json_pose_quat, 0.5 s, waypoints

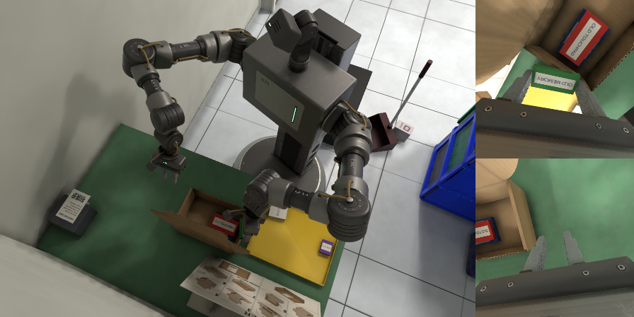R 575 -116 135, 32 13 -94, 37 -93 0, 30. L 507 206 117, 21 -2 -98, -72 -68 -14, 73. Base. Camera 745 413 1310, -31 -31 -90, -70 71 -1
{"right": {"position": [0.575, -0.116, 0.135], "rotation": [0.035, -0.967, -0.185, -0.172], "gripper": 0.030}, "left": {"position": [0.507, 0.206, 0.117], "rotation": [0.032, -0.911, 0.399, -0.102], "gripper": 0.073}, "base": [0.000, 0.000, 0.000]}

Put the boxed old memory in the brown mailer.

{"right": {"position": [0.574, -0.115, 0.135]}, "left": {"position": [0.535, 0.124, 0.115], "rotation": [-0.001, -0.829, 0.560, 0.000], "gripper": 0.064}, "base": [0.000, 0.000, 0.001]}
